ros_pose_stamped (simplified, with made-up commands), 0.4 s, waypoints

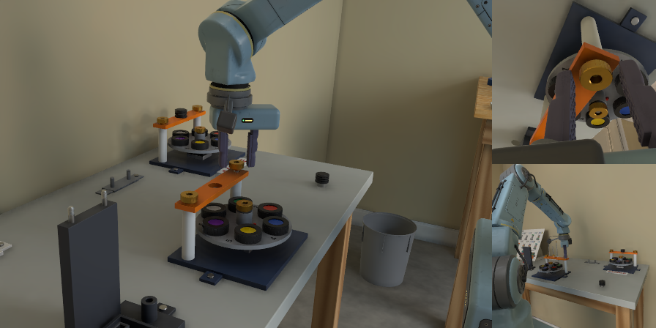R 568 183 114, 1 -1 -100, -79 -61 0, 34. Base. Camera 224 867 367, 39 -86 -32, -90 -43 5
pose: {position: {x: 0.5683, y: 0.1828, z: 0.1141}, orientation: {x: 0.898, y: -0.441, z: 0.005, w: 0.001}}
gripper: {position: 0.0335}
base: {forward: 0.0000, left: 0.0000, turn_left: 0.000}

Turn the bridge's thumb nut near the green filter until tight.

pose: {position: {x: 0.5561, y: 0.1881, z: 0.1137}, orientation: {x: 1.000, y: 0.013, z: 0.004, w: 0.002}}
base: {forward: -0.0001, left: 0.0000, turn_left: 0.000}
